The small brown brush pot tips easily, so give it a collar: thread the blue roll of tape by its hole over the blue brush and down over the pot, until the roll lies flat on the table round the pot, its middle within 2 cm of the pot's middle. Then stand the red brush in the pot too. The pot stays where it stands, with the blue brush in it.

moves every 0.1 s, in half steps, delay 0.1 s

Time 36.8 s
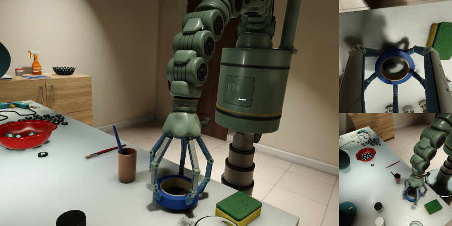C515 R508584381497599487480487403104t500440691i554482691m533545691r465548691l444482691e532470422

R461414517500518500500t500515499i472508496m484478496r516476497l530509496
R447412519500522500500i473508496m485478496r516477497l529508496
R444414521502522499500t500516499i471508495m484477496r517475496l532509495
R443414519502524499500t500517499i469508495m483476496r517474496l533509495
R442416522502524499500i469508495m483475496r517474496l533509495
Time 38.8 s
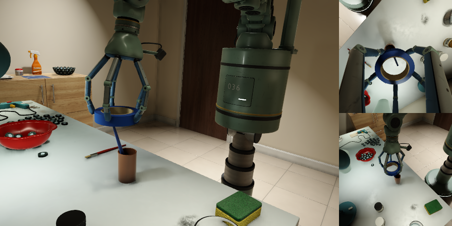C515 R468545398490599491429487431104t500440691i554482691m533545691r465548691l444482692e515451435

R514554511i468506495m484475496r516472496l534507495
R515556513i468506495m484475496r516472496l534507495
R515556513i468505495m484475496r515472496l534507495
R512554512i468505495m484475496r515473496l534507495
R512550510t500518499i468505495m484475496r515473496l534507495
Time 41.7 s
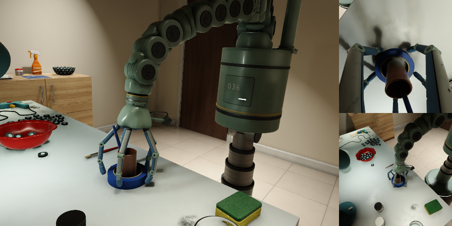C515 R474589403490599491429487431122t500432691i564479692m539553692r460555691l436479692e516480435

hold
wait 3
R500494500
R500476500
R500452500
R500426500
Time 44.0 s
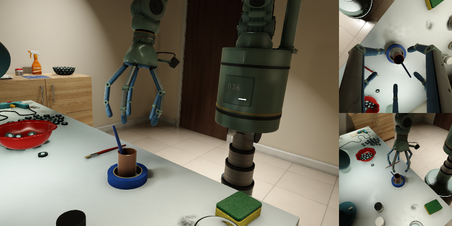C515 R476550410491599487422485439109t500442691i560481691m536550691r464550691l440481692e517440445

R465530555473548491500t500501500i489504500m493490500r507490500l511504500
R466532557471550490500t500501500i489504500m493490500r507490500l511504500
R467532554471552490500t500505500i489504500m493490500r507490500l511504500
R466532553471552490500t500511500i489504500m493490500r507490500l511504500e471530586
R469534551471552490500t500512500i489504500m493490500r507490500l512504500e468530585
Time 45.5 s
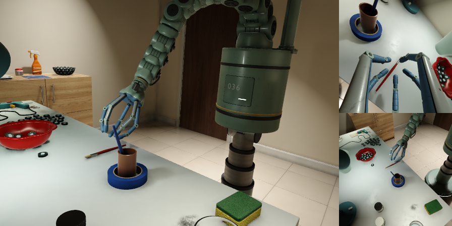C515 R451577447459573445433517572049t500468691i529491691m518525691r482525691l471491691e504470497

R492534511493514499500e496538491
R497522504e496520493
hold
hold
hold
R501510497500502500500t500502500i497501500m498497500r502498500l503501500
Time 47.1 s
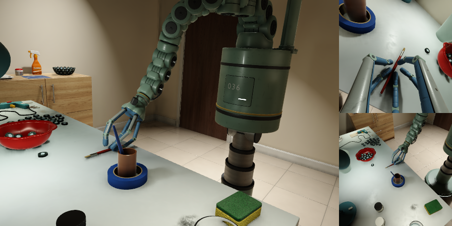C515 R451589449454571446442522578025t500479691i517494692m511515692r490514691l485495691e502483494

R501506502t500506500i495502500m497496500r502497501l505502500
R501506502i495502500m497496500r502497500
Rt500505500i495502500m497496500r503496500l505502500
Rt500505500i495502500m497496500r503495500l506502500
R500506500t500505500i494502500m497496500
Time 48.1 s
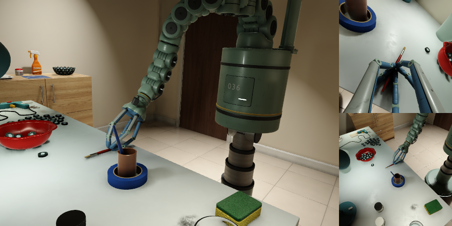C515 R451589450454570446442522578007t500492693i507498693m505507693r493510694l488496694e502483494

R499468498500500500500t500507497m494491495r508489494l514504494e495468521
R498458501i488504495e490458529
R497460499t500506497i489504496e491462527
R501470497m494492496r508489495e494472519
R500486500i490503496
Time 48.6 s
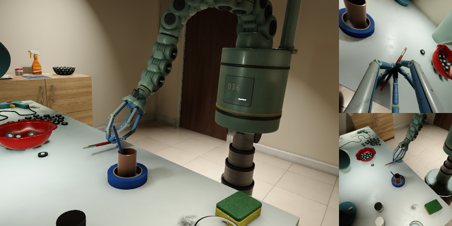C515 R451581450454571446442522578005t500493692i506498693m504505692r492510694l489496694e501475499

R498494501
Rm494491496
hold
Rt500505497i491503495
R500498500m493491496
R501486497498508492500
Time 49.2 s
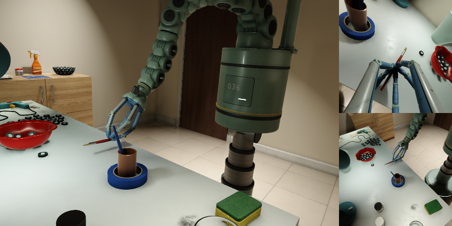C515 R451579450454571446442522578005t500493692i506498693m504505693r492510694l489496694e501474501

R503472492496516482500i492503496
R506462481493526472500m493490496
R510458471489536463500
R513458462489540459500i492503496
R512466465489540459500i492503496
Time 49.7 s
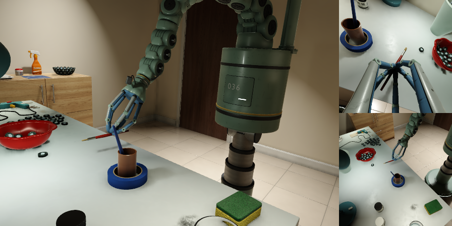C515 R453572446458576450463536586004t500493691i507498693m503504693r492510694l489496694e500463499

R510470466489536463500m494492496
R511476472491532464500i492503496
R512478474490530467500
R512480474491530469500
R510478475491530469500i492502497
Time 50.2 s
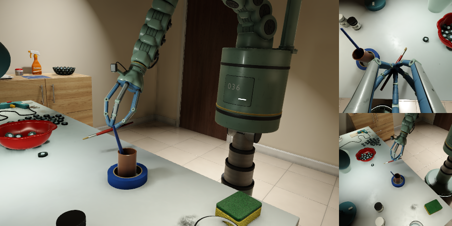C515 R456564438470584454506550587003t500493691i508497692m501502692r492510694l489496694e497450485

R507476474490530467500m495493497
R510476471488532466500
R512476470489536463500t500505498i493502497m495492497
R511472468488540461500
R512470465486542458500i493502496
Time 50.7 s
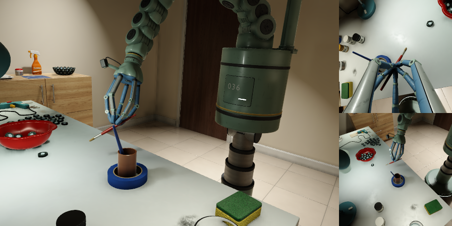C515 R459559430482587454545548575002t500492691i508497692m501501692r492510694l489496694e498445477

R514470464487544455500
R513468462486544453500
R514468464486546453500t500505497
R514468464486546453500m495493496
R513470462486544453500
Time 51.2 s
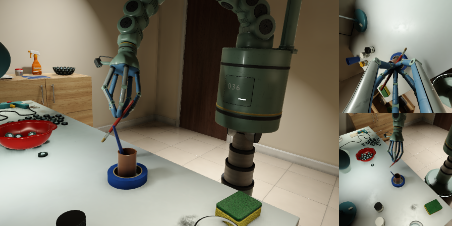C515 R464550420498585448586528543002t500492691i509497692m501501693r492510694l489496694e496443477

R515472463486544453500t500505498
R515472463484544454500
R515472463486542458500
R510482471489536463500t500505498
R507498479491526473500
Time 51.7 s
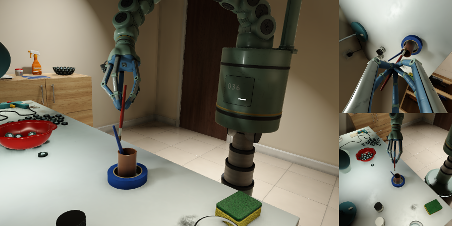C515 R469542410508577436600492503002t500492691i509497691m500500692r492510694l489496694e493443478

R505508488495514485500
R502506495497506495500
R500500500499502498500
hold
R500500500t500504498
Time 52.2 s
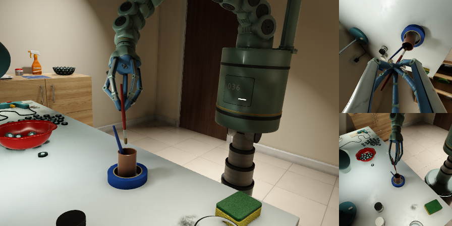C515 R470542406509572432597478490002t500492691i509497691m500500692r492510694l489496694e493446478

hold
R500504500
R500512500
R503520501
R503528501
R498534501
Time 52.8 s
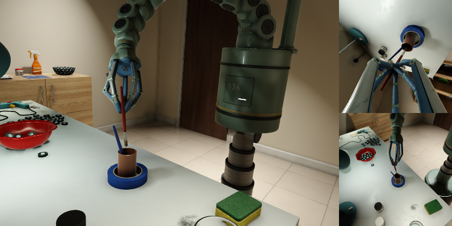C515 R470544406510572432597478490002t500491691i509497691m500500692r492510694l489496694e492447478

R494542501
R491544500t500504498
R492544502
R496546504
R500550504
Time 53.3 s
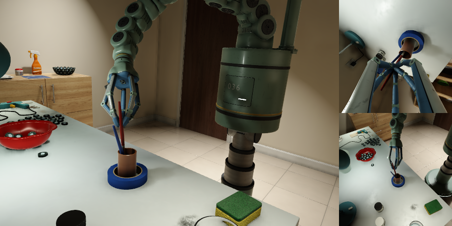C515 R469555407510572432597478490002t500491691i509497691m500500692r492510694l489496694e490457478

R501544502
R501532502
R501522502
hold
R500502500
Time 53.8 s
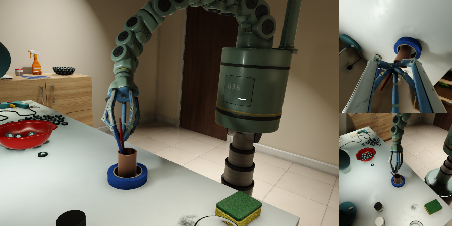C515 R469565407510572432597478490002t500491690i509497691m500500692r492510694l489496694e489467478

Rt500504498
hold
Rt500501499i497501498m497496498r506491496l510503496
R501498502t500483502i516495502m508512501r495506499l492497499
R500494504t500460502i541487502m524533501r481526499l468490499
R499490507t500453500i549484500m529540500r475535498l460487498
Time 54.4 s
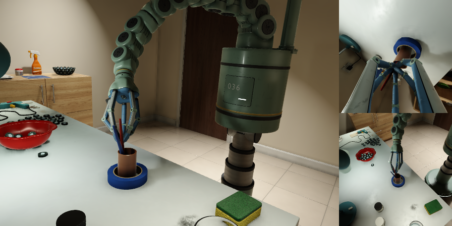C515 R469565407509572432597478490006t500487691i511496691m501501692r492511693l488496693e489467478

R497486513t500467498i535489498m524533498r479529498l465489498
R495482522m513517498
R495474536t500497500i503499499
R494460552i499500500m502503500
R491448563t500501500i498501500
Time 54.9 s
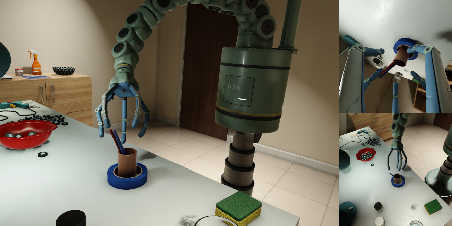C515 R468561413509572432597478490102t500440691i559481691m532544691r466546691l446482691e488462482

R488442566t500501500
R491444558m501501500
R495456545i499500500
R499474530t500501500i499500500
R497488513
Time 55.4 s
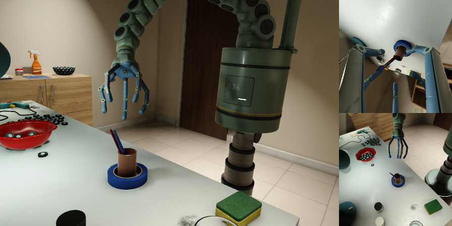C515 R466547428509572432597478490103t500441691i557481691m533546691r466546691l445482691e488448494

Ri499500500
Ri498501500m501501500
R498500501
Ri499500500
hold
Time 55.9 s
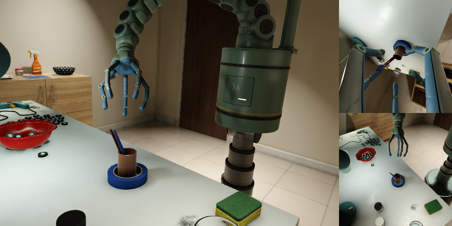C515 R466545430509572432597478490103t500441691i555482691m534547691r466546691l445482691e488447496

hold
hold
hold
hold
hold
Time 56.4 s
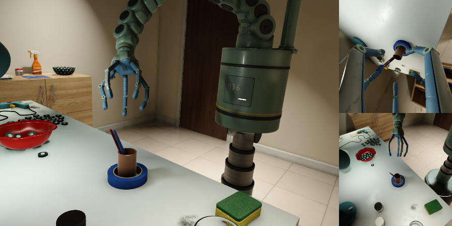C515 R466545430510572432597478490103t500441691i555482691m534547691r466546691l445482691e488447496

hold
hold
hold
hold
hold
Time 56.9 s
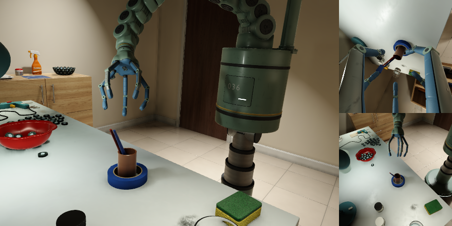C515 R466545430510572432597478490103t500441691i555482691m534547691r466546691l445482691e488447496

done
